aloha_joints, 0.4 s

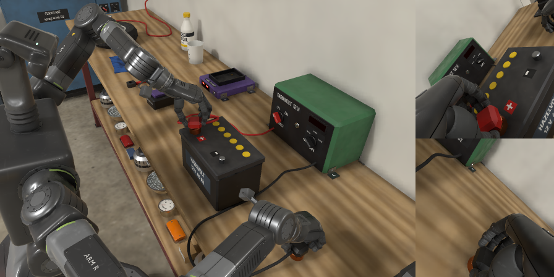R joints 117 80 -113 100 -99 46 -161, 528 -437 36, 11 1 -99, 99 10 11, 35, tips 16 18 125, 21 69 126, 4 68 126, -13 69 122, -28 62 109. L joints 133 23 -101 112 79 -60 69, 451 -43 191, 17 -5 -98, -85 49 -18, 36, tips 16 -18 125, 21 -69 126, 4 -69 126, -13 -59 122, -27 -62 109. Torso joints 233. Camera 104 -766 732, 38 70 -60, 88 -48 0
[2.325, 0.395, -1.761, 1.961, 1.378, -1.052, 1.203, 0.37, 0.016, -0.018, 0.125, 0.021, -0.069, 0.126, 0.004, -0.069, 0.126, -0.013, -0.059, 0.122, -0.027, -0.062, 0.109, 2.045, 1.389, -1.971, 1.737, -1.736, 0.806, -2.811, 0.37, 0.016, 0.018, 0.125, 0.021, 0.069, 0.126, 0.004, 0.068, 0.126, -0.013, 0.069, 0.122, -0.028, 0.062, 0.109, 0.233]

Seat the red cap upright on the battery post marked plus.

[2.324, 0.393, -1.761, 1.959, 1.382, -1.053, 1.200, 0.21, 0.016, -0.034, 0.122, 0.021, -0.061, 0.124, 0.005, -0.064, 0.125, -0.013, -0.061, 0.122, -0.028, -0.063, 0.110, 2.047, 1.390, -1.969, 1.737, -1.733, 0.809, -2.815, 0.21, 0.016, 0.036, 0.122, 0.020, 0.059, 0.124, 0.004, 0.061, 0.124, -0.013, 0.068, 0.121, -0.028, 0.062, 0.109, 0.233]
